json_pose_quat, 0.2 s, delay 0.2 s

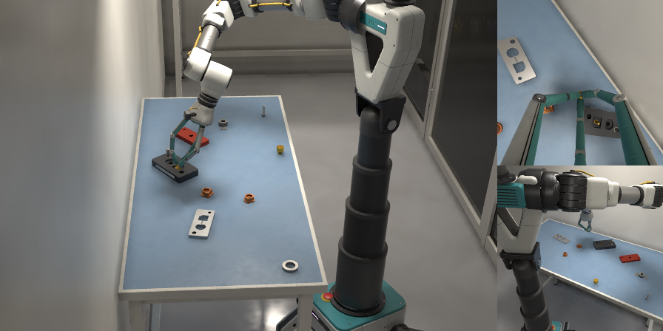R 537 -266 962, 43 -5 -90, -2 -100 5, 3, tips 0 -6 199, 8 5 199, -7 5 199. Base. Camera 1282 1504 2113, -42 -75 -52, -88 48 1
{"arm": {"position": [0.537, -0.266, 0.962], "rotation": [0.026, 0.976, -0.004, 0.218], "gripper": 0.003, "thumb": [0.000, -0.006, 0.199], "index": [0.008, 0.005, 0.199], "middle": [-0.007, 0.005, 0.199]}, "base": [0.000, 0.000, 0.000]}

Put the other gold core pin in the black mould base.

{"arm": {"position": [0.514, -0.382, 0.950], "rotation": [0.017, 0.997, -0.047, 0.056], "gripper": 0.000, "thumb": [0.000, 0.000, 0.197], "index": [-0.003, -0.001, 0.195], "middle": [0.003, 0.000, 0.194]}}
